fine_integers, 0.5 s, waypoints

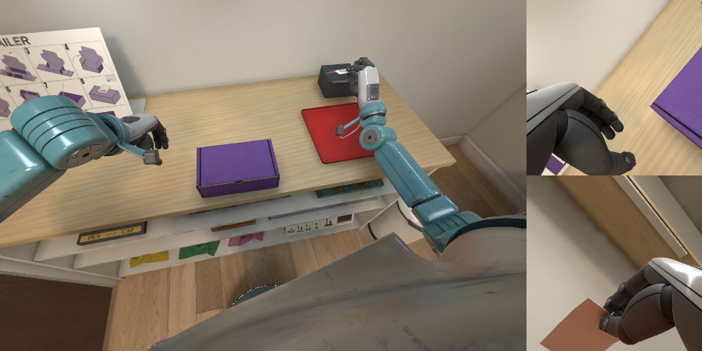R 592 -489 182, 94 -26 -22, 22 -6 98, 0, tips 15 40 123, 21 50 125, 4 52 125. L 526 79 153, 9 1 -100, -92 37 -8, 29, tips 15 -25 124, 21 -69 125, 4 -69 126. Base. Camera 156 -27 528, 49 -21 -84, -39 -92 0
59187,-48941,18205,15037,11504,9139,0,1505,3958,12344,2119,5027,12518,423,5188,12472,52612,7864,15337,-17159,25399,-672,2894,1497,-2479,12432,2080,-6862,12537,438,-6884,12551,0,0,0

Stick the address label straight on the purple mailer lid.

52875,-37850,17818,14609,11308,9507,0,1606,4625,12097,1995,4412,12267,436,4944,12356,53485,5835,14768,-12524,28388,1232,2949,1513,-2547,12432,2079,-6799,12551,441,-6866,12544,5,-5,0
